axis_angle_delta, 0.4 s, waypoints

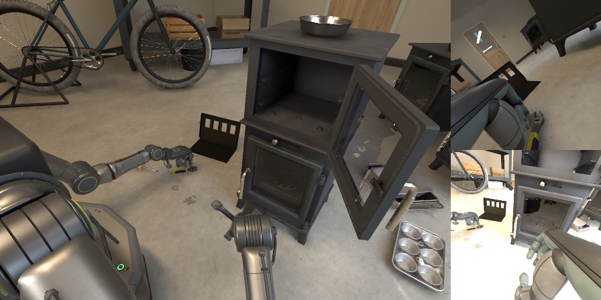R 458 -349 297, 0 42 -91, 100 0 0, 19, tips 20 30 128, 20 82 130, 7 52 88, -12 47 79, -26 46 71. L 807 179 39, 36 -9 -93, -90 24 -37, 0, tips 25 -53 96, 20 -57 148, 7 -52 89, -12 -48 79, -27 -46 71. Camera 56 -580 921, 66 46 -59, 59 -81 3

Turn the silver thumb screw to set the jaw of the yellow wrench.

right position: 0.0 0.0 0.0; gripper: 1.9; thumb: 0.0 0.0 0.0; index: 0.0 0.0 0.0; middle: 0.0 0.0 0.0; ring: 0.0 0.0 -0.1; little: 0.0 0.1 0.0
left position: 0.0 -0.1 -1.5; rotation: -0.99 -0.16 0.01 0.6; thumb: 0.0 0.0 0.0; index: 0.0 0.0 0.0; middle: 0.0 0.0 0.0; ring: 0.0 0.0 0.0; little: 0.0 0.0 0.1
